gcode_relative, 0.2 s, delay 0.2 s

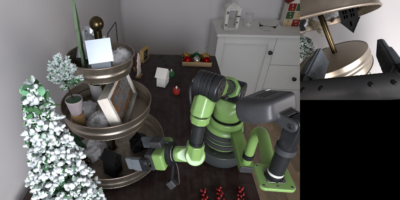R 291 175 909, 90 -28 -32, 33 94 9, 94. Camera 204 700 1468, 8 -82 -57, -100 -9 -1

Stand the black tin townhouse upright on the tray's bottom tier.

G4 P0
